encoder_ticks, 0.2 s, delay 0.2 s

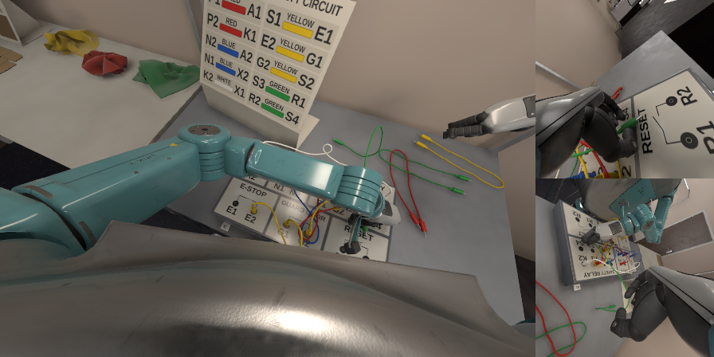R joints 66 79 -52 99 121 -78 -95, 440 -364 1043, 35 7 -93, -24 97 -1, 12, tips 17 28 106, 18 66 107, 6 43 74. L joints 65 -11 -93 96 42 -63 27, 260 -224 887, 2 0 -100, -15 99 -1, 9, tips 17 -30 107, 18 -64 108, 6 -43 74. Torso joints 320. Base. Camera 125 9 1354, 44 6 -90, 14 -99 0
2801,2948,1451,3172,3430,1163,968,12,17,28,106,18,66,107,6,43,74,2784,1927,995,3143,2524,1329,2357,9,17,-30,107,18,-64,108,6,-43,74,320,0,0,2048

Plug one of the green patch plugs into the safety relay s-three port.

2801,2948,1451,3172,3430,1163,968,12,17,27,106,17,65,107,6,43,74,2776,1926,987,3119,2561,1366,2303,9,17,-30,107,17,-64,108,6,-43,75,320,0,0,2048
